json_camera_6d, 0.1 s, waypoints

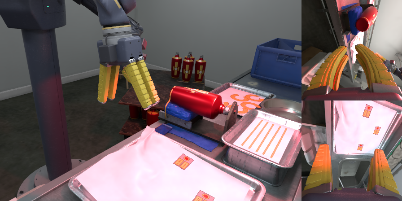R -55 8 555, 11 95 30, 81 9 -58, 110. L -42 -86 943, 49 73 -47, 41 -67 -62, 21. Camera 449, 4 -91 -42
{"right": {"position": [-0.055, 0.008, 0.555], "rotation": [0.575, -0.306, 0.759, 0.811, 0.090, -0.578], "gripper": 0.110}, "left": {"position": [-0.042, -0.086, 0.943], "rotation": [0.767, -0.108, 0.633, 0.413, -0.671, -0.616], "gripper": 0.021}}

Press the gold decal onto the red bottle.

{"done": true}
